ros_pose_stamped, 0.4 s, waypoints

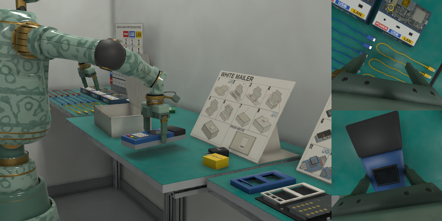R 459 -347 56, 0 -1 -100, 21 -98 1, 87. L 524 635 106, 29 11 -95, 28 -96 -2, 110. Base. Camera -182 -1698 450, 44 88 -20, 89 -45 0
right_pose: {position: {x: 0.4586, y: -0.3469, z: 0.0559}, orientation: {x: 0.995, y: 0.104, z: -0.002, w: 0.003}}
right_gripper: {position: 0.0868}
left_pose: {position: {x: 0.5242, y: 0.6349, z: 0.1062}, orientation: {x: -0.978, y: -0.136, z: -0.152, w: 0.033}}
left_gripper: {position: 0.1100}
base: {forward: 0.0000, left: 0.0000, turn_left: 0.000}

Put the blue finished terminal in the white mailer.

right_pose: {position: {x: 0.3875, y: -0.2438, z: 0.1342}, orientation: {x: 0.942, y: 0.337, z: -0.004, w: 0.000}}
right_gripper: {position: 0.0764}
left_pose: {position: {x: 0.5242, y: 0.6350, z: 0.1058}, orientation: {x: -0.978, y: -0.136, z: -0.151, w: 0.033}}
